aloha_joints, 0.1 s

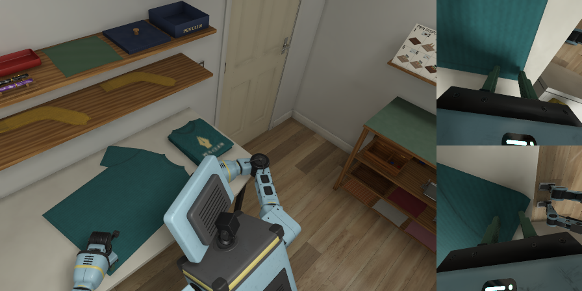R joints 127 44 -97 113 -87 86 -29, 471 -186 41, 0 0 -100, -99 -14 0, 40. L joints 126 57 -97 104 92 -87 -35, 509 310 30, 0 0 -100, -99 -13 0, 40. Torso joints 359. Base. Camera -223 520 1456, 46 -55 -70, -71 -70 8
[2.197, 0.992, -1.698, 1.819, 1.612, -1.512, -0.617, 0.36, 2.222, 0.766, -1.688, 1.976, -1.511, 1.506, -0.511, 0.36, 0.359, 0.000, 0.000, 0.000]

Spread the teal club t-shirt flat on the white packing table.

[2.183, 0.994, -1.701, 1.822, 1.599, -1.497, -0.615, 0.36, 2.200, 0.767, -1.696, 1.981, -1.536, 1.489, -0.506, 0.36, 0.359, 0.000, 0.000, 0.000]
